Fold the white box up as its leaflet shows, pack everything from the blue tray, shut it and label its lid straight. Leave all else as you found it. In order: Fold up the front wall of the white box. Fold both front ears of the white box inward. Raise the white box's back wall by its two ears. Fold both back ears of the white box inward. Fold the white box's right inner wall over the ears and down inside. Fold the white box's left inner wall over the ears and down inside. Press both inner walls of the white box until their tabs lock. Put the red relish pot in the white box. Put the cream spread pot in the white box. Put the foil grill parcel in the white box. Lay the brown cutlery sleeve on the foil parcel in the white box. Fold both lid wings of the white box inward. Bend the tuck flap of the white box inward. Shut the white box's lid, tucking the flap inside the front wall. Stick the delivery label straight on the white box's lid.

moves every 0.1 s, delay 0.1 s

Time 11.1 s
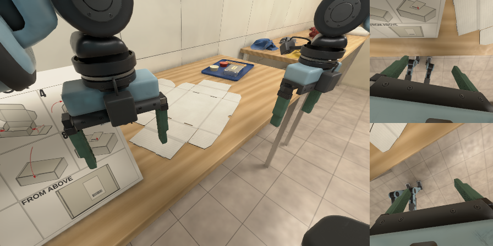C537 R565560335500600500588500547110e625512288 L475555302500600500588500547109e418513253 E472537

hold
R500497500 L500497500e499509504
R500490500e499486497 L501489499e501521511
R500482500e499478496 L500483500e504524513
R500481500e499475496 L499481500e507520511
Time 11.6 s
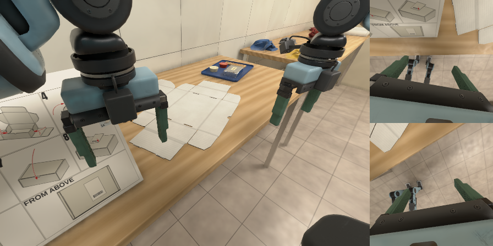C537 R565559335500600500588500547110e625512288 L475554303500600499588500547109e418520256 E472537

R500486500e499480497 L500486500e509517509
R500494500e499489499 L500495501e506512505
Le504506503
hold
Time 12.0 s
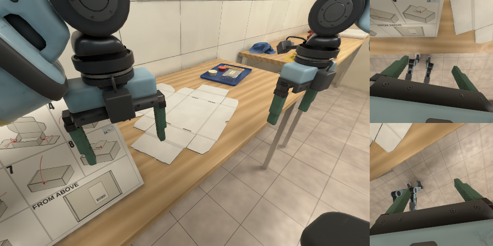C536 R564560337500600500588500547110e623510288 L474555304500600499588500547109e420533261 E472537

hold
hold
B500499500
B500498501
B501496502
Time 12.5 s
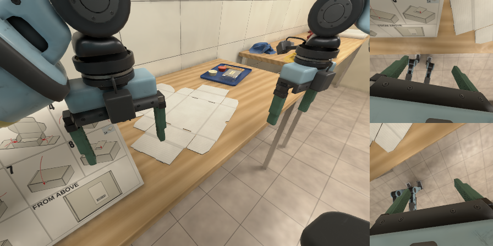C536 R564560337500600500588500547110e624510288 L474555304500600499588501547109e420533261 E472537

B501494503
B501492503
B501490504
B502488504
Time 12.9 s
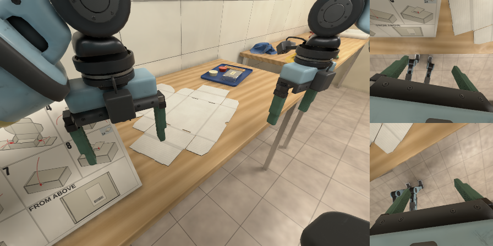C537 R564560337500600500588500547110e623510288 L474555304500600499588501547109e420533261 E472537

B502486505
B502485506
B502483507
B503481508
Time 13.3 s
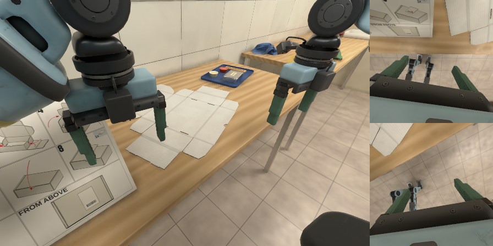C537 R564560337500600500588500547110e623510287 L474555304500600499588501547109e420533261 E472537

B503480508
B503479509
B503477509
B504475510
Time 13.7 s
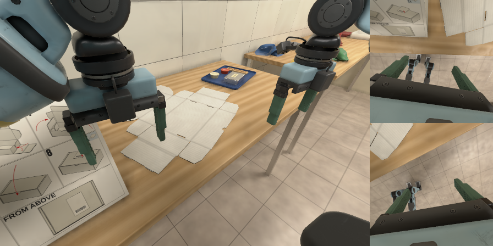C537 R564560337500600500588500547110e623510287 L474555304500600499588501547109e420533261 E472537

B504473511
B504472512
B504471512
B505470512
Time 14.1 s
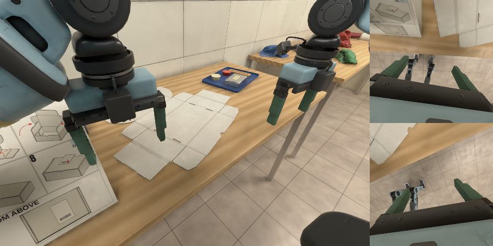C537 R564560337500600500588500547110e623510287 L474555304500600499588501547109e419533261 E472537

B505468512
B505467513
B505466514
B505465514
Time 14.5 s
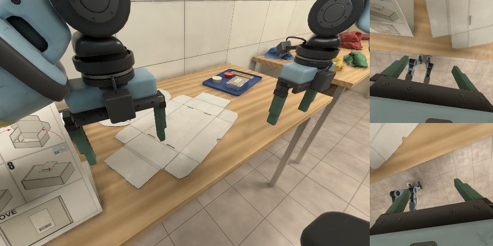C537 R564560337500600500588500547110e622510287 L474555304500600499588501547109e419533260 E472537

B505464514
B506463515
B506462516
B506462516
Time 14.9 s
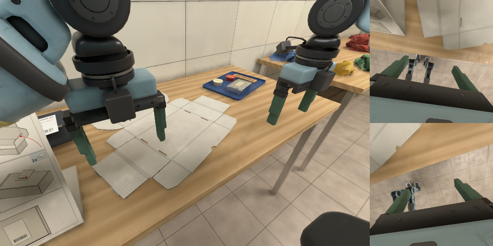C536 R564560337500600500588500547110e622510286 L474555304500600499588501547109e419533261 E472537

B506461515
B506461515
B506460516
B506460517
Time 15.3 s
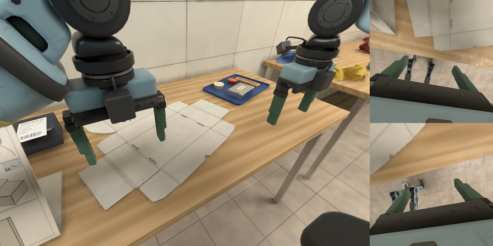C537 R564560337500600500588500547110e622510286 L474555304500600499588501547109e419533260 E472537

B506459517
B506459517
B506459516
B506459516
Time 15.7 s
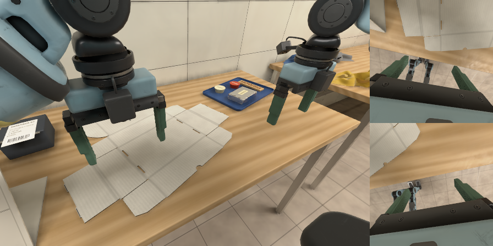C537 R564560337500600500588500547110e622510286 L474555304500600499588501547109e419533260 E472537

B506459517
B507459517
B507459516
B506459516
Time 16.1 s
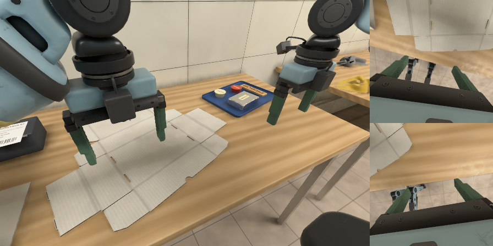C536 R564560337500600500588500547110e622510286 L474555304500600499588501547109e419533260 E472537

B506459517
B506460517
B506461516
B506461515
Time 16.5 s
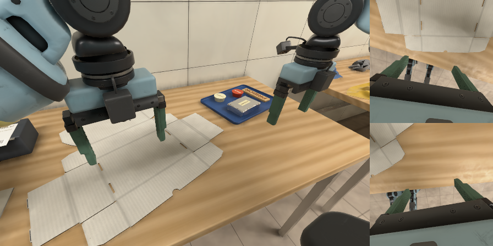C537 R564560337500600500588500547110e622510286 L474555304500600499588501547109e419533260 E472537

B506462515
B505463515
B505463515
B505464515
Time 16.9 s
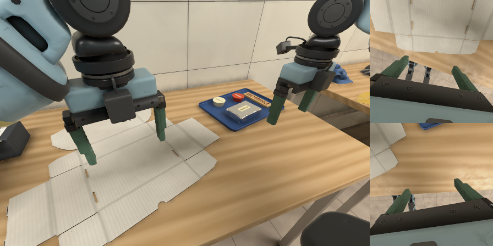C537 R564560337500600500588500547110e622510286 L474555304500600499588501547109e419533260 E472537

B505465514
B505466513
B505468513
B505469513
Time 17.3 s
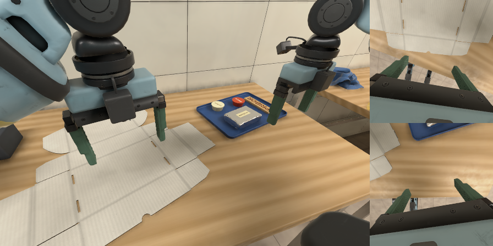C537 R564560337500600500588500547110e622510287 L474555304500600499588501547109e419533260 E472537

B505470512
B504471511
B504473511
B504474511
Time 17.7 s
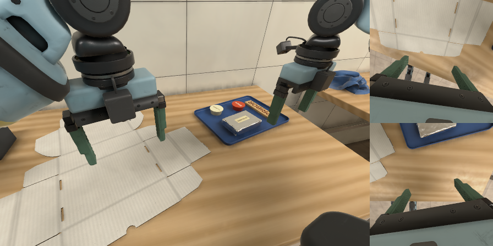C537 R564560337500600500588500547110e623510287 L474555304500600499588501547109e419533260 E472537

B504475510
B503477509
B503479509
B503480508
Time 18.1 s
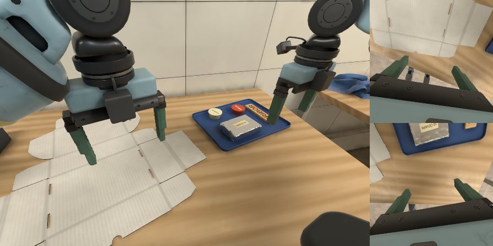C537 R564560337500600500588500547110e623510287 L474555304500600499588501547109e419533261 E472537

B503482507
B502484506
B502485506
B502487506
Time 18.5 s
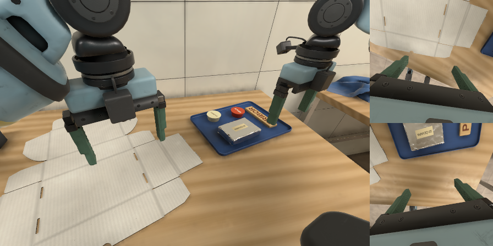C537 R564560337500600500588500547110e623510287 L474555304500600499588501547109e420533261 E472537

B501489505
B501491504
B501492503
B501494502
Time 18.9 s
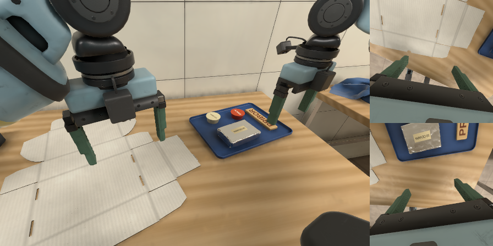C537 R564560337500600500588500547110e623510288 L474555304500600499588501547109e420533261 E472537

B501496501
hold
hold
hold
